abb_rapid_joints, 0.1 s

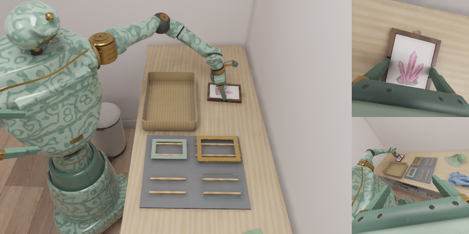R joints 83 59 -25 115 -83 99 -35, 389 -181 475, 12 85 -51, 97 -22 -13, 110. L joints 100 96 -122 73 -100 49 6, 333 733 26, 25 21 -95, 64 -77 0, 104. Torso joints 298. Base. Camera 994 -254 1028, -50 48 -72, 70 72 0
T_ROB_R: MoveAbsJ [83.5,58.5,-25.3,115.1,-83.5,98.7,-35.1], vmax, fine, tool0;
T_ROB_R: g_MoveTo 110.0;
T_ROB_L: MoveAbsJ [100.0,96.5,-122.1,73.5,-100.0,48.9,6.1], vmax, fine, tool0;
T_ROB_L: g_MoveTo 104.4;
Set_torso [297.6];
Set_base [0.0,0.0,0.0];

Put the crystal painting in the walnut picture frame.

T_ROB_L: MoveAbsJ [99.8,96.1,-122.6,73.2,-99.4,48.1,6.3], vmax, fine, tool0;
T_ROB_L: g_MoveTo 102.0;
Set_base [0.0,-0.1,0.0];
